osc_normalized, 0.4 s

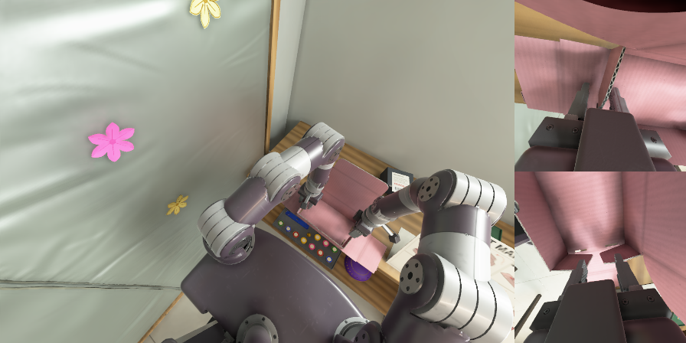R 441 -120 843, 3 0 -100, 100 -5 3, 52. L 446 108 775, 0 0 -100, -6 -100 0, 40. Base. Head 39 56. Camera -5 44 1632, 43 35 -83, 63 -78 0

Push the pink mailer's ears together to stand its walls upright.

[-0.026, 0.004, -0.010, 0.004, 0.088, 0.002, 0.02, 0.002, 0.000, -0.001, 0.000, 0.000, 0.000, 0.15, 0.000, 0.000, 0.000, 0.000, 0.000]
